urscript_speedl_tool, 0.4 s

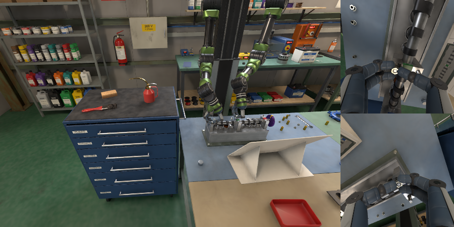R 264 645 848, -1 100 0, -92 -1 39, 2, tips 0 -10 128, 12 9 131, -12 9 131. L 444 646 905, 0 100 1, 20 1 -98, 3, tips 0 9 129, 12 -13 131, -12 -10 131. Base. Camera 802, -1 56 83, 100 2 0

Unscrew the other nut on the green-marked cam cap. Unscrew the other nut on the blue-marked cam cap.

speedl(in_tool([-0.009, 0.003, 0.000, 0.01, 0.00, -1.96]), a=5) # right
rq_move(255) # right
set_thumb([0.000, -0.001, 0.003]) # right
set_index([0.000, -0.002, -0.001]) # right
set_middle([0.000, 0.000, 0.000]) # right
speedl(in_tool([0.010, -0.007, 0.000, 0.01, 0.00, -2.16]), a=5) # left
rq_move(255) # left
set_thumb([0.000, 0.000, 0.000]) # left
set_index([0.000, 0.000, 0.000]) # left
set_middle([0.000, 0.000, 0.000]) # left
set_base([0.000, 0.000, 0.000])
